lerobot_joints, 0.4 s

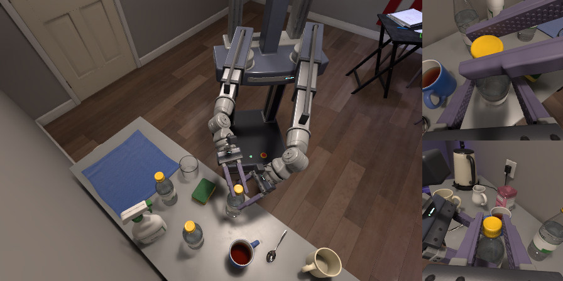R joints 18 62 62 54 -34 120, 769 -292 213, 93 18 -33, 19 -98 0, 31. L joints -23 151 172 43 -62 117, 762 -293 137, 20 -74 -65, -97 -26 0, 61. Torso joints 602. Camera 1027 -389 868, -58 3 -81, 8 100 -2
{"right_j1.pos": 18.2, "right_j2.pos": 62.0, "right_j3.pos": 62.0, "right_j4.pos": 54.5, "right_j5.pos": -34.2, "right_j6.pos": 120.2, "right_grip.pos": 39, "left_j1.pos": -23.4, "left_j2.pos": 151.2, "left_j3.pos": 171.9, "left_j4.pos": 42.7, "left_j5.pos": -61.6, "left_j6.pos": 117.0, "left_grip.pos": 76, "t1.pos": 602.1}

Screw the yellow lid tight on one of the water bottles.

{"right_j1.pos": 16.5, "right_j2.pos": 57.6, "right_j3.pos": 57.6, "right_j4.pos": 48.9, "right_j5.pos": -29.2, "right_j6.pos": 127.3, "right_grip.pos": 32, "left_j1.pos": -23.6, "left_j2.pos": 150.8, "left_j3.pos": 171.5, "left_j4.pos": 42.3, "left_j5.pos": -60.8, "left_j6.pos": 118.1, "left_grip.pos": 65, "t1.pos": 602.1}
